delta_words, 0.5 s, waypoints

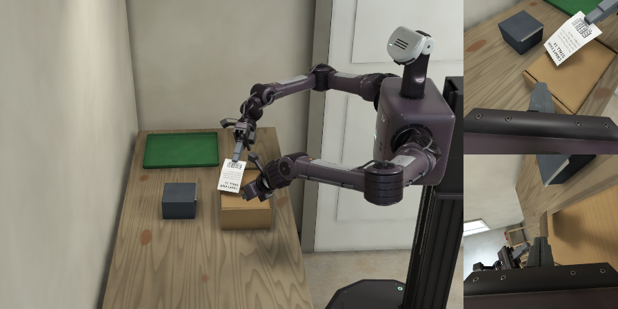R 3 1066 1769, -28 48 -83, 17 88 45, 0. L 33 1086 1583, -46 71 54, 76 0 65, 0. Base. Camera 1241, -1 51 86, 100 1 0

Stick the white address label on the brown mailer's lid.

R right 28 down 2 away 16 tipnear 3 ccw 21 tipleft 4 open 1 L right 0 open 1 B500500500
